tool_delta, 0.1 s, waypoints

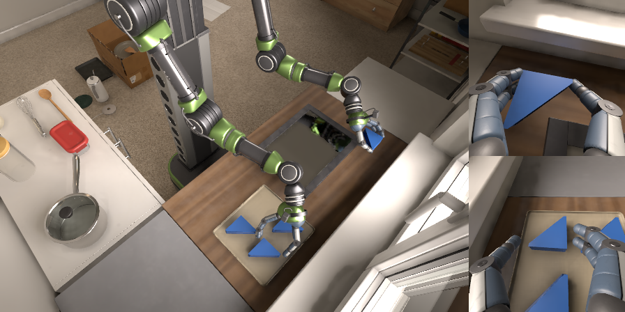R 127 918 244, -49 61 -62, -79 0 61, 83, tips 0 -51 146, 12 49 147, -12 49 147. L 553 911 632, 65 56 -52, -62 -1 -79, 71, tips 0 44 145, 12 -44 146, -12 -46 146. Base. Camera 1869, 0 85 53, 100 0 0

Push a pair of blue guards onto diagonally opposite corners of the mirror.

R500500500500500501501t500500500i500500500m500500500 L485494505500493502484t500487499i500514499m500512499 B500501500
